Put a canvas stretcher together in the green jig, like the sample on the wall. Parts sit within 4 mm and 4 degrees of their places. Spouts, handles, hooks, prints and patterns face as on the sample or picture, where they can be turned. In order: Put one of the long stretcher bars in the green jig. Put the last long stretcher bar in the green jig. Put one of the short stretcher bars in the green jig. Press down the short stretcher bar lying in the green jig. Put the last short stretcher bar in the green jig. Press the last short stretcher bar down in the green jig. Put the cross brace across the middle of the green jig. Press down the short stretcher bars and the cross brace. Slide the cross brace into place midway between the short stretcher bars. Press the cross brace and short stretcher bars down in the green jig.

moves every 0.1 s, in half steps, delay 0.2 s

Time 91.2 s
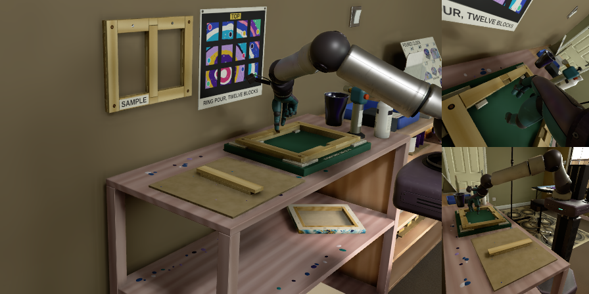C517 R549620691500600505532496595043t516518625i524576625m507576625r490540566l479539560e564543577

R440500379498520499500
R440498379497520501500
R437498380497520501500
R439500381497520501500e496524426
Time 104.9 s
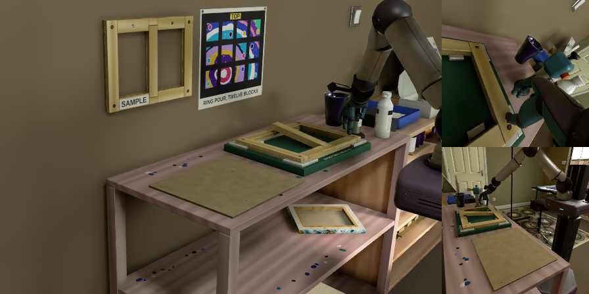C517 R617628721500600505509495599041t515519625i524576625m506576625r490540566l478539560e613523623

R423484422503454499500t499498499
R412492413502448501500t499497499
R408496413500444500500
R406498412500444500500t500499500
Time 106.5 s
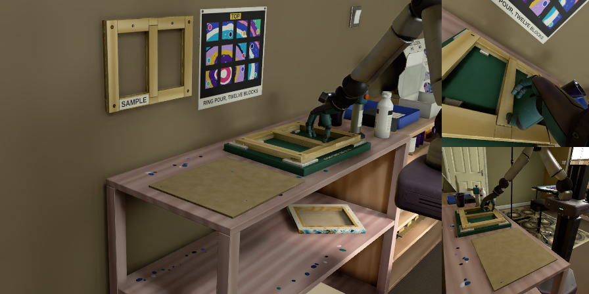C517 R585628691497600505446494584042t514518623i524576625m506576625r490540566l478539560e635512619

hold
R501542498
R501548498
R501550498t503500502
hold
Rt503500502
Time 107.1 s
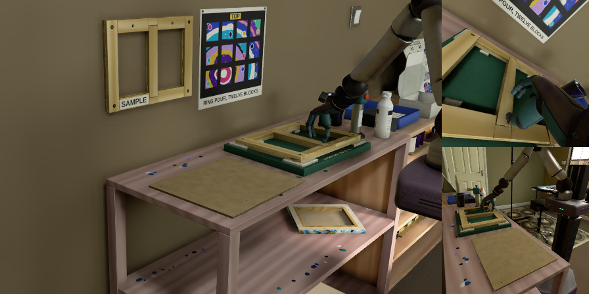C517 R585628692497600505446494584042t514518624i524576625m506576625r490540566l478539560e635512619

Rt504500502
hold
hold
R501522494t504501501
R498496490504498502500
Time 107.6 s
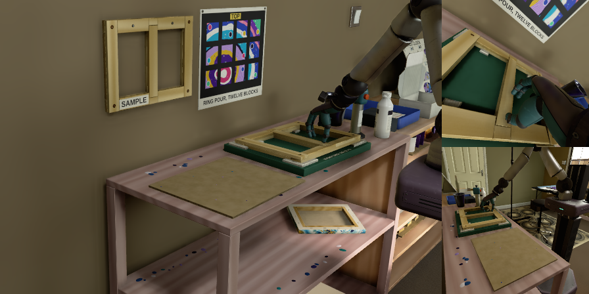C517 R585628692497600504446495584043t515518625i524576625m506576625r490540566l478539560e634512619

R482484477505488502500
R462478457505478504500t504499500
R442480435505464504500t500499499
R427486419503454503500t498499499
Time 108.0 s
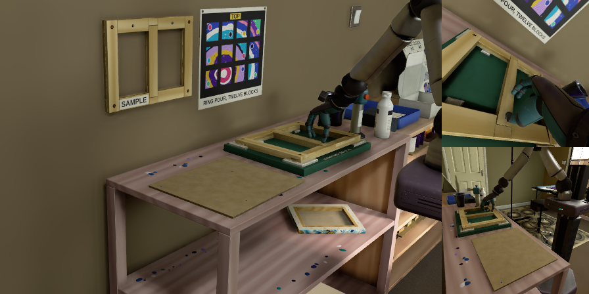C517 R584627691497600504445495583042t517519626i524576625m506576625r490540566l478539560e635511618

R416496408502448501500t497499499
R413498406500446500500
R412500404500446500500
R414500409499446502500
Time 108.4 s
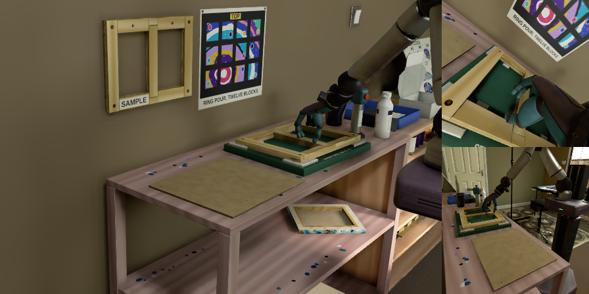C517 R571625677495600505424493565043t516518625i524576625m506576625r490540566l478539560e641512618

R425504418499452502500
R440512434499462502500
R461524459500476500500
R481534478
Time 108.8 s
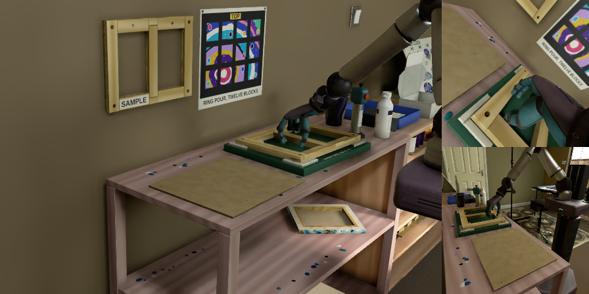C517 R557625663494600503409493540043t515518624i524576625m506576625r490540566l478539560e642515623

R495536491
R501532498t500501500
R503532497
hold
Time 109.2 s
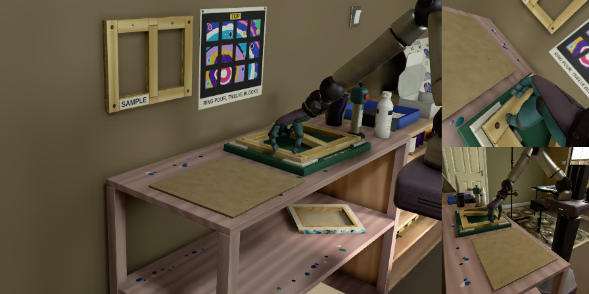C517 R553628659494600502406493533044t515517624i524576625m506576625r490540566l478539560e641517625

hold
Rt501501501
R501530498
Rt501501502
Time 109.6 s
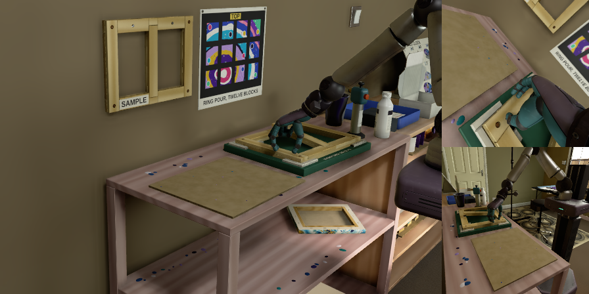C517 R553628659495600502406495533043t514518623i524576625m506576625r490540566l478539560e639517625

R501534498
R501540498
R503542499t502502501
hold
